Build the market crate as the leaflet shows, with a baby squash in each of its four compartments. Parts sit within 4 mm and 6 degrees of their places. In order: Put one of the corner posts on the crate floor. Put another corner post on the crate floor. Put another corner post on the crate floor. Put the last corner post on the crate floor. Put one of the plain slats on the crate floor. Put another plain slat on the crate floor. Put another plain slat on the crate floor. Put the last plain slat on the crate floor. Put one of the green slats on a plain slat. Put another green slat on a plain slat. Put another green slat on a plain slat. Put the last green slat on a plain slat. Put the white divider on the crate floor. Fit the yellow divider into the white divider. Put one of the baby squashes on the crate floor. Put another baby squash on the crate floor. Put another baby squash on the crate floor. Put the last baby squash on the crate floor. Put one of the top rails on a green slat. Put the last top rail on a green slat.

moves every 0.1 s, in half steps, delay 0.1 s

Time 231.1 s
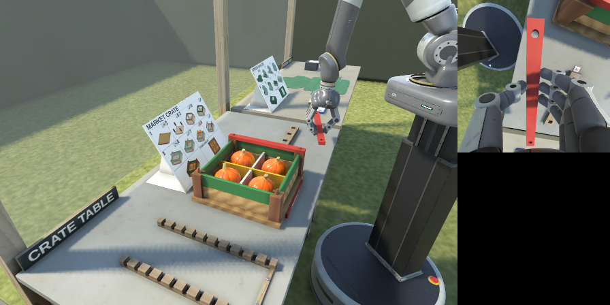C530 R596626518497600500401497514021t500475676i530519678m500519678r470520678e619462494

R416464412502460499500e503488429
R411478406500458500500e489500432
R408490400500456500500
R408496398500456500500
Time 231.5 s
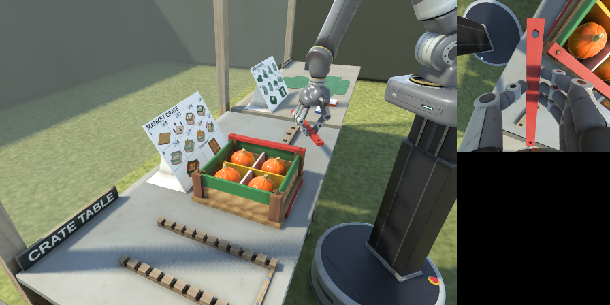C530 R578620498499600500401499483021t500475676i530519678m500519678r470520678e617462479

R408498400498458501500
R409500402499458503500
R409500402499458503500
R408500400498458501500
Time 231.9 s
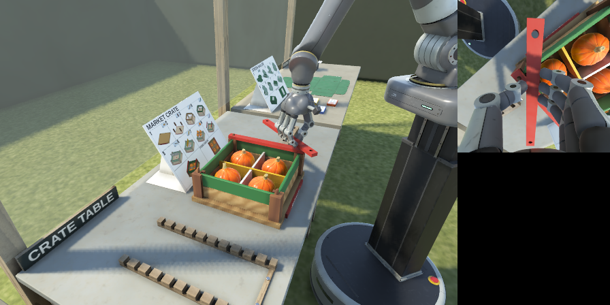C530 R558619476498600499412498452021t500475676i530519678m500520678r470520678e610467468

R409500402498458501500
R410500404499458503500
R413500405499458503500
R416502407498460501500
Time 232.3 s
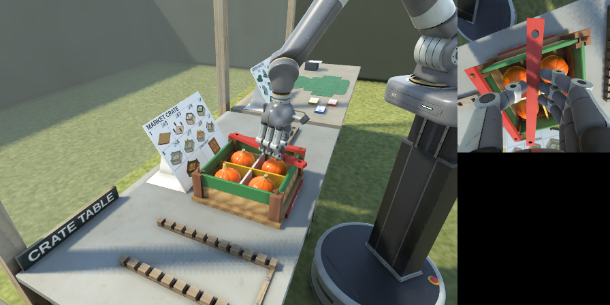C530 R538619454499600499433498426021t500475676i530519678m500520678r470520678e602477461

R417504409498464501500
R420506415499474503500
R425508421499482503500
R445516438499490503500
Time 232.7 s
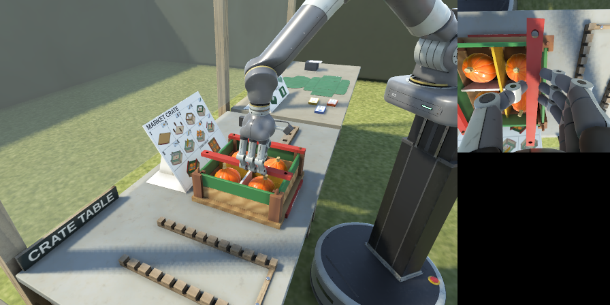C530 R520620434500600498453498412021t500475676i530519678m500520678r470520678e593490454

R466526463
R484522486499500503500
R495510498
hold
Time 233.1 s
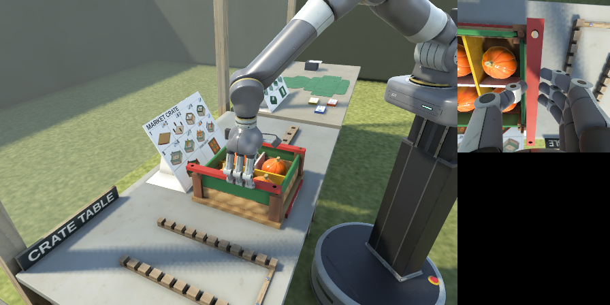C530 R514625426499600498455498411021t500475676i530519678m500520678r470520678e590497451

R501500502
hold
hold
R508500512
